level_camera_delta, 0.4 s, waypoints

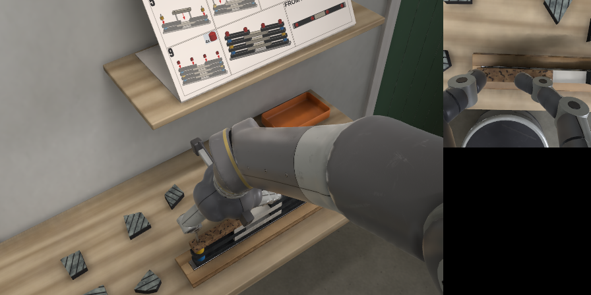R -50 697 505, -20 92 34, 84 -2 54, 32, tips 0 -48 176, 30 122 159, 0 7 178, -30 120 161. Base. Camera 847, -4 72 70, 100 6 0

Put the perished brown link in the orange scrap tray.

R500500500500500500493t500508500i500503497m500500500r500505496 B500500500
